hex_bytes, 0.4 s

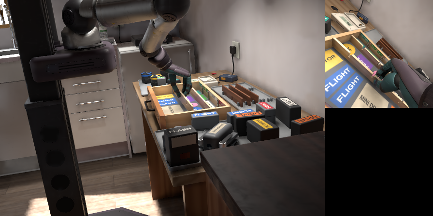R 41 378 1314, 2 100 -3, 95 -1 30, 0, tips 16 38 124, 22 54 126, 5 52 125, -13 50 122, -28 49 109. Base. Camera 1195, -3 31 95, 100 10 0

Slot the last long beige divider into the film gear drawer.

7FC7F28B3800800800FFF800800800800800800800800800800800800800800800800800800
